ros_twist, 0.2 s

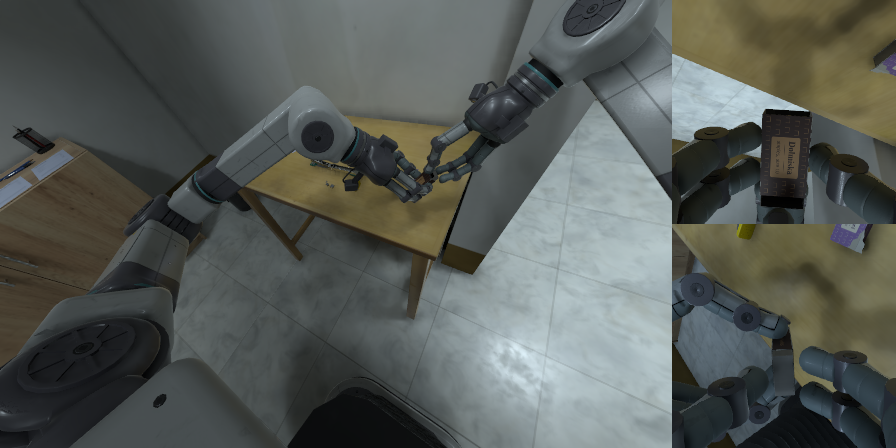R 637 115 124, -37 54 -76, 48 -59 -65, 18, tips 0 -18 146, 12 17 146, -12 17 147. L 617 145 100, 41 -55 -72, 82 58 2, 25, tips 0 22 145, 12 -20 146, -12 -20 146. Camera 294 51 450, 39 46 -80, 50 -83 -23

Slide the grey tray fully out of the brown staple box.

right_twist: {linear: {x: -0.008, y: 0.008, z: -0.012}, angular: {x: 0.00, y: 0.00, z: 0.00}}
right_gripper: {position: 0.018}
right_thumb: {thumb_x: 0.000, thumb_y: 0.000, thumb_z: 0.000}
right_index: {index_x: 0.000, index_y: 0.000, index_z: 0.000}
right_middle: {middle_x: 0.000, middle_y: 0.000, middle_z: 0.000}
left_twist: {linear: {x: 0.000, y: 0.000, z: 0.000}, angular: {x: 0.00, y: 0.00, z: 0.00}}
left_gripper: {position: 0.010}
left_thumb: {thumb_x: 0.000, thumb_y: 0.000, thumb_z: 0.000}
left_index: {index_x: 0.000, index_y: 0.000, index_z: 0.000}
left_middle: {middle_x: 0.000, middle_y: 0.000, middle_z: 0.000}
